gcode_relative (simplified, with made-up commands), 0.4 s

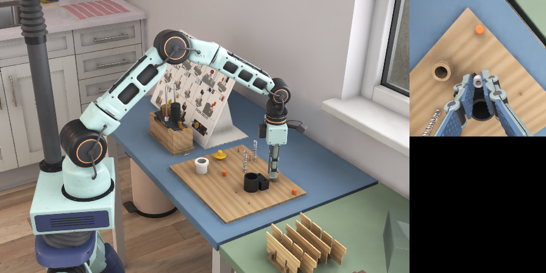R 607 110 78, 1 1 -100, -12 -99 -1, 15. Base. Camera 188 -1323 1001, 12 87 -48, 99 -13 1

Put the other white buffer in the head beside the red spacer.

G91 G1 X-46.6 Y67.2 Z41.4 A0.0 B-0.1 C9.1 S10.6
